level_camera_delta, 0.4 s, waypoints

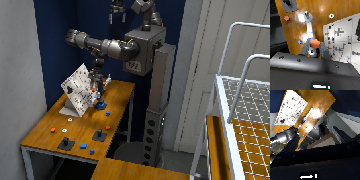R -98 532 1950, 0 100 0, 77 0 64, 110. L -245 983 1666, -12 94 -31, -84 7 53, 32. Base. Camera 2013, 4 50 86, 100 -7 0

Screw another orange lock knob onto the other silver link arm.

R499500499500499500500 L527518538493465511468 B500500500
